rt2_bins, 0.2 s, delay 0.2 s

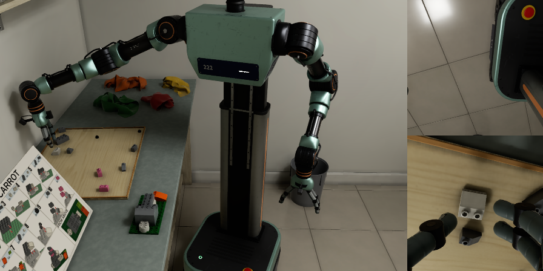R 321 -712 870, -11 9 -99, -77 -64 3, 34, tips 0 -26 145, 12 25 147, -12 26 147. L 66 300 639, 0 0 -100, 0 -100 0, 126, tips 0 75 145, 12 -74 147, -12 -74 147. Base. Camera 1390 441 1681, -80 -34 -49, -38 92 -2

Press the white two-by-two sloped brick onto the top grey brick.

0 127 130 126 127 128 110 161 128 126 128 128 130 128 128 130 128 128 128 128 128 128 128 0 128 128 128 128 128 128 128 128 128 128 128 128
